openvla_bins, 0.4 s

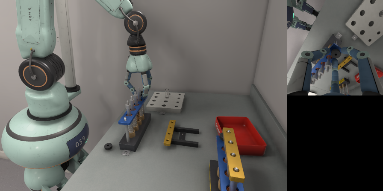R -8 -12 700, 7 91 42, 99 0 -16, 34, tips 0 -24 147, 22 13 146, -22 12 147. Base. Camera 406, -7 -91 -41

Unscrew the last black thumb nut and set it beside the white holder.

127 126 130 128 128 128 15 128 133 128 124 126 128 133 125 128 128 128 128
